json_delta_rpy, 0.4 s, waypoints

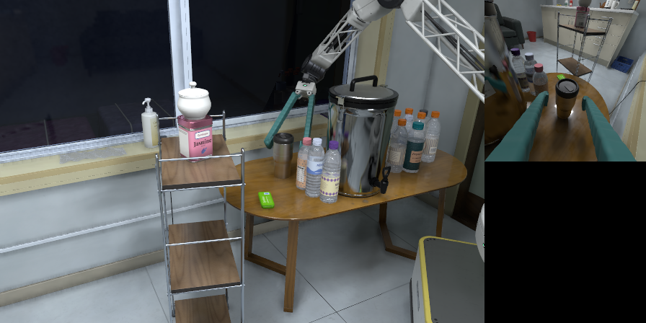R 873 -288 123, 10 76 -64, 99 -13 0, 121. Camera 537 1238 737, 30 -87 -40, -95 -33 0

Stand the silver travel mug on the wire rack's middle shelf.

{"arm": {"position": {"x": 2.7, "y": 22.1, "z": -18.8}, "rotation": {"roll": -0.3, "pitch": -0.1, "yaw": -0.1}, "grip": 0.53}}
